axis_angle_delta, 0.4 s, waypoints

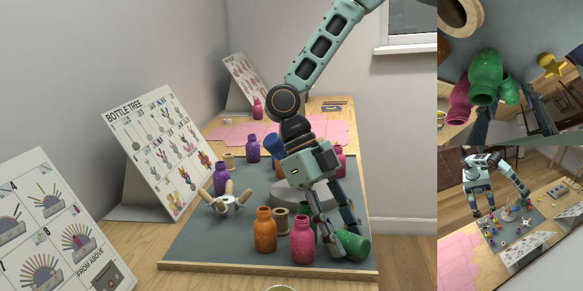R 302 481 39, -48 13 -87, -26 -97 0, 54. Base. Camera 58 1218 458, 55 -79 -28, -83 -55 -8

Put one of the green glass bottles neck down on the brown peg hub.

position: -0.5 0.1 0.1; rotation: -0.26 -0.97 0.00 26.6
base: 0.0 0.0 0.0
